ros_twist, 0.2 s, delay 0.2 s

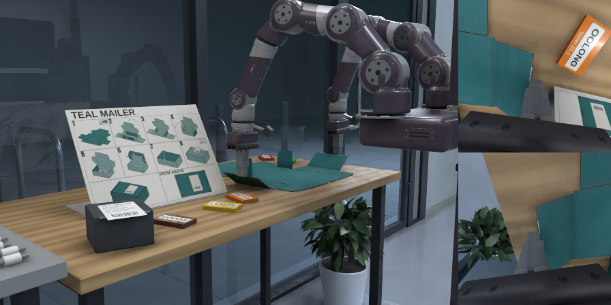R 468 -278 842, 0 -4 -100, -2 100 -4, 0. L 462 280 840, 0 4 -100, 0 100 4, 0. Base. Camera -467 1280 1102, 69 -71 -14, -71 -70 -1

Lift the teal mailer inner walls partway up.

right_twist: {linear: {x: 0.001, y: 0.017, z: 0.021}, angular: {x: 0.00, y: 0.00, z: 0.00}}
right_gripper: {position: 0.000}
left_twist: {linear: {x: 0.000, y: -0.018, z: 0.024}, angular: {x: 0.00, y: 0.00, z: 0.00}}
left_gripper: {position: 0.000}
cmd_vel: {linear: {x: 0.000, y: 0.000}, angular: {z: 0.00}}
